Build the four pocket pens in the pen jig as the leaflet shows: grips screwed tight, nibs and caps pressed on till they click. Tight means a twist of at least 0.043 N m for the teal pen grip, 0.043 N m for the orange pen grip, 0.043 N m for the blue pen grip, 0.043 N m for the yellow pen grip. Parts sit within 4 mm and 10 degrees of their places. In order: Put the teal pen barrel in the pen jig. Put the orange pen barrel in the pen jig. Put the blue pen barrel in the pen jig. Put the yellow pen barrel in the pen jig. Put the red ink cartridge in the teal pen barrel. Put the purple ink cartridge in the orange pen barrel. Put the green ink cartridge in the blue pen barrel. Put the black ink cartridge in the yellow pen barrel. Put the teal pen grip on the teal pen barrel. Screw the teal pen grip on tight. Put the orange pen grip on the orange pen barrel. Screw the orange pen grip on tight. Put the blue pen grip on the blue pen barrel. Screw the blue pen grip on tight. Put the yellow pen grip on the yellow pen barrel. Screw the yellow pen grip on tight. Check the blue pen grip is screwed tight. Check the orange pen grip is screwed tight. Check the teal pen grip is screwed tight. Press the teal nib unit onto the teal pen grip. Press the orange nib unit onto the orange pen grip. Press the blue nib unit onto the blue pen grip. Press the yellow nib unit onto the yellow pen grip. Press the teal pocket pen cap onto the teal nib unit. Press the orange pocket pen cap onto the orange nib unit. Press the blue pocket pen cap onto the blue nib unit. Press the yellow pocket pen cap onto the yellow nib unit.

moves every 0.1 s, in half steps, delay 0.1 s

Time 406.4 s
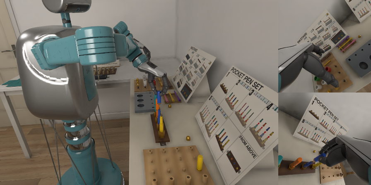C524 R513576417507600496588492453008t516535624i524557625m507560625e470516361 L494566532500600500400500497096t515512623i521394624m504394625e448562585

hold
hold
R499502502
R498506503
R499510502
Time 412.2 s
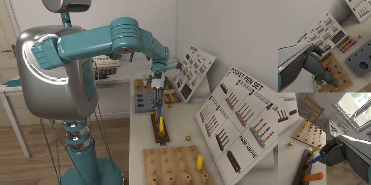C524 R513588417498600492469492405008t515535624i524557625m506560625e486514392 L494566532500600500400500497096t515512623i521394624m504394625e448562585

R502500501500530500500e502490517
R502498501500536500500
R501500498500536500500t501508498
R501502498500536500500
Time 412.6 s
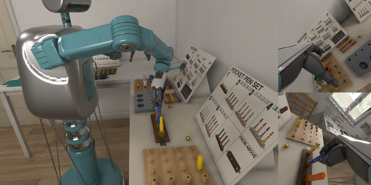C524 R514588418496600493449492414009t515534624i524557625m507560624e486514395 L494566532500600500400500497096t515512623i521394624m504394625e448562585

R500502500500534500500
R500504500500522500500
R500508500t501509498i499496499m499496499
R500510500
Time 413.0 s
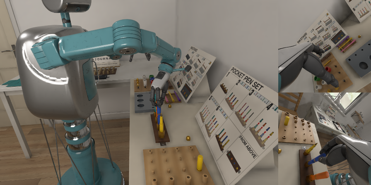C524 R514589417495600494433492426009t515535624i524557625m507560624e487517395 L494566532500600500400500497096t515512623i521394624m504394625e448562585

R500510500
R500506500
hold
hold
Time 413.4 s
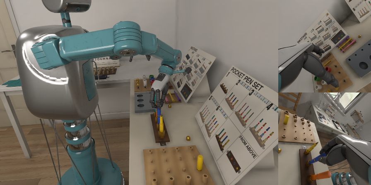C524 R514590417495600494433492426009t515535625i524557626m506560625e487517395 L494566532500600500400500497096t515512623i521394624m504394625e448562585

Rt502513495i498493497m500493497
R500502500t502517494i498491497m500491496
R500504500
R500508500t502518494i498490497m500490496
R500510500
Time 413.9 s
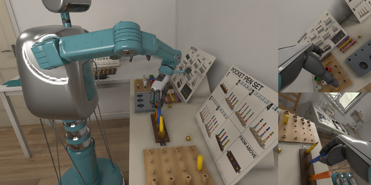C524 R514591417495600494433492426007t515536624i524556626m507560625e487518395 L494566532500600500400500497096t515512623i521394624m504394625e448562585

R500512500t502520493i498490496m499489496
R500512500t503521491i498490495m499489495
hold
hold
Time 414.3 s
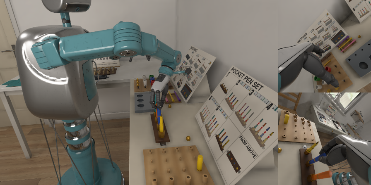C524 R514591417495600493433492426006t515536624i524556625m506559624e487518395 L494566532500600500400500497096t515512623i521394624m504394625e448562585

Rt502521492
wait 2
R500504500t501511497i499495499m500494498
R500498500t500501500i500500501m500499500
Rt500499500i500501500m500501500
Rt500499499i500501499m500502499
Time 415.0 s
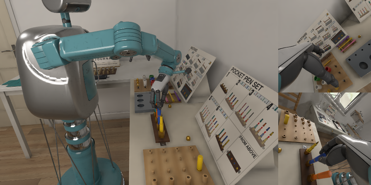C524 R514591417495600494433492426010t515534624i524557626m506560625e487518395 L494566532500600500400500497096t515512623i521394624m504394625e448562585

Rt500499499i500502499m500502499
R500498500t500498500i500503500m500503500
R501482498t500494500i500508500m500506501
R501464498500498500500i499508500m500506501
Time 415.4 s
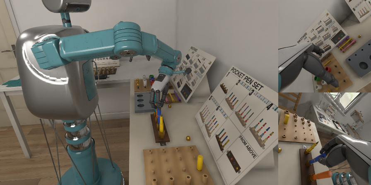C524 R514590417495600494433492426017t515531624i525561625m506564624e487517395 L494566532500600500400500497096t515512623i521394624m504394625e448562585

R502460492500490500500t500496500i499505500m500502500
R507464483500480500500
R513474469500470500500m500499500
R519486458500464500500
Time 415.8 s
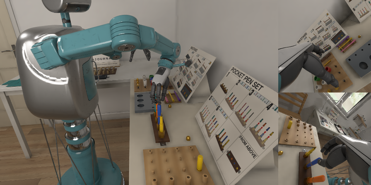C524 R515582414496600493444492417024t515527624i524566625m506567625e485512392 L494566532500600500400500497096t515512623i521394624m504394625e448562585

R521494455500462500500
R519498455500464500500
R519500455500464500500e486484469
R520504454500462500500e486484469
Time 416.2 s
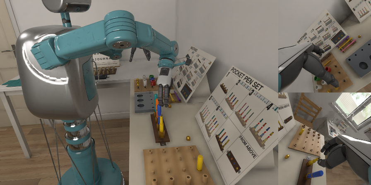C524 R520581404498600492470492405024t515527624i524566625m506567625e482509385 L494566532500600500400500497096t515512623i521394624m504394625e448562585

R521504455500462500500
R521506455500464500500
R520506454500464500500
R519506455500462500500
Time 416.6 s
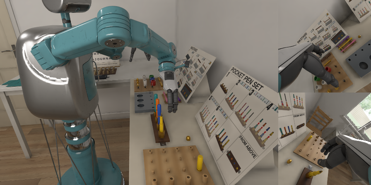C524 R524583394499600492497492400024t515527624i524566625m506566625e478507377 L494566532500600500400500497096t515512623i521394624m504394625e448562585

R519508455501462498500
R520508456501464498500e474516448
R520510454500464500500e473526443
R520512454500464500500e468530447
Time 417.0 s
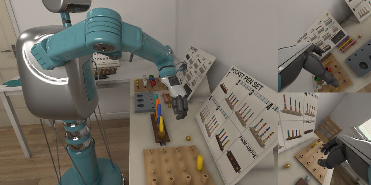C524 R529584384501600493525493404024t515527624i524566625m506566625e472510366 L494566532500600500400500497096t515512623i521394624m504394625e448562585

R519512455501462498500e463534444
R519512455501462498500e461530448
R519514455499464497500
R520514456499464497500e461522459
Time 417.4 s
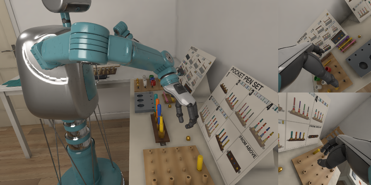C524 R533587374504600493551492414024t515527624i524566625m506566625e464515356 L494566532500600500400500497096t515512623i521394624m504394625e448562585

R520514456500462500500e462526462
R519518455500462500500e463520467
R518520457501464498500e464518470
R518522457501464498500
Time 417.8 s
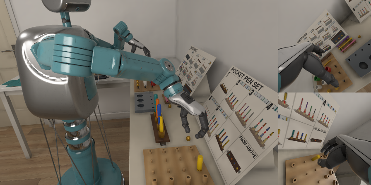C524 R537591365506600495573492432024t515527624i524566625m506566625e457520348 L494566532500600500400500497096t515512623i521394624m504394625e448562586

R517528462500464500500
R514530467501466498500
R508532479501474498500
R502530492500486500500e491520495
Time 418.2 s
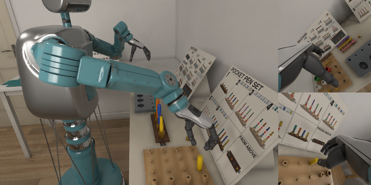C524 R540597358507600496587492452024t515527624i524566625m506566625e452523345 L494566532500600500400500497096t515512623i521394624m504394625e448562585

R500518500
R500506500
hold
hold
R500512500e499514497 Le513508498
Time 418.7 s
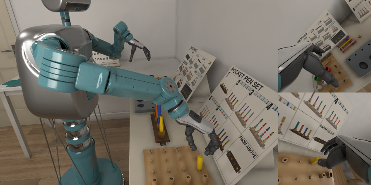C524 R540600358507600496588493454024t515527624i524566625m506566625e452525345 L494566532500600500400500497096t515512623i521394624m504394625e447561586

R498524499
R501532498
R500528500t500501500i500499500m500498500
R497528501t500504500i500497500m500496500
